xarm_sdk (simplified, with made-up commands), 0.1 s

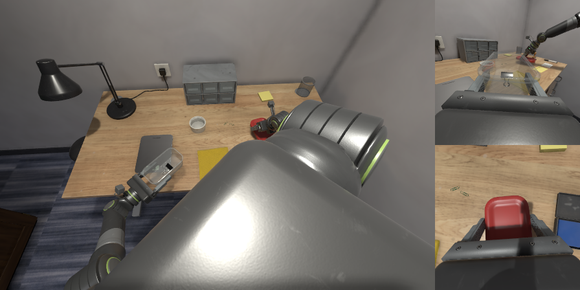R 317 -657 785, 46 -28 -84, -51 -86 0, 97. L 469 -130 866, 0 -100 0, -100 0 0, 77. Camera 100 -56 1547, 35 -40 -85, -75 -66 0
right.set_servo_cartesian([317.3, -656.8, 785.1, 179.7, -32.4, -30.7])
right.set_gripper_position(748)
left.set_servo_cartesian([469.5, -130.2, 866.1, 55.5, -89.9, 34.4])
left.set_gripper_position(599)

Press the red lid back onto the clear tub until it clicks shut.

right.set_servo_cartesian([325.2, -624.4, 812.1, 179.0, -30.0, -23.3])
right.set_gripper_position(465)
left.set_servo_cartesian([469.4, -129.9, 866.3, 12.3, -89.8, 77.6])
left.set_gripper_position(309)
